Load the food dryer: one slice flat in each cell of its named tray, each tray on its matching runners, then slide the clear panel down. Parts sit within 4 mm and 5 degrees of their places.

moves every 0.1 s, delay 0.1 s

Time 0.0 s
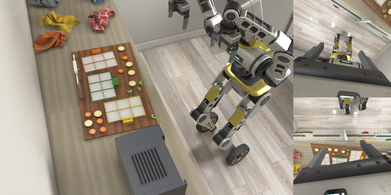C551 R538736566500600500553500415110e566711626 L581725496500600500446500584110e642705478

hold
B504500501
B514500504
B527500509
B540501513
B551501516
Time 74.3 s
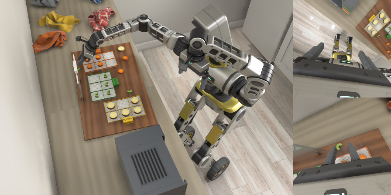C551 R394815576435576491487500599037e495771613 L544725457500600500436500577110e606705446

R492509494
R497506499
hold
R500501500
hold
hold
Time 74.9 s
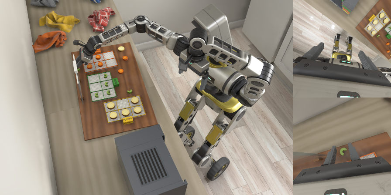C551 R391818573434575491486500599037e492770609 L544725457500600500436500577110e606705446

R502510500
R502520499500500501500
R501518500
R501509500500500500496
R501503500
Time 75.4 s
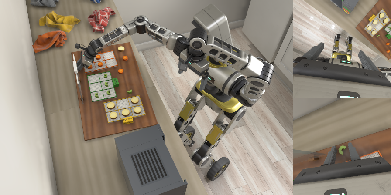C551 R391824573433574491486500599037e492770609 L544725457500600500436500577110e606705446

R500501500500500500496
hold
R500500500500500500496
hold
R500500500500500500496
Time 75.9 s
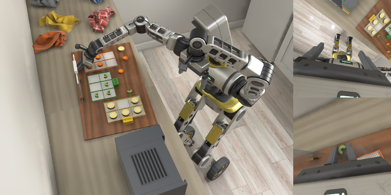C551 R392825573433574491486500599026e492771609 L544725457500600500436500577110e606705446

hold
R500498500500500500496
R500490500500500500505
R502482499500502500500
R511476492500511499500
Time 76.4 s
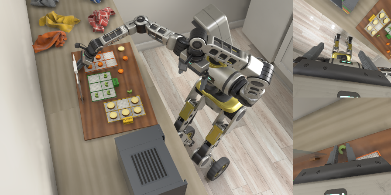C551 R392822573433574491486500599025e492770610 L544725457500600500436500577110e606705446

R521474485500522499500
R531483479500531500500
R537494475500536501500
R540500473500537501500e480484470
R539501473500535500500
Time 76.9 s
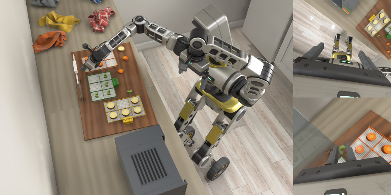C551 R406814563437574523535501594024e489768606 L544725457500600500436500577110e606705446

R530504479500524499500
R519510487500511499500
R509510494500504500500
R503507498
hold
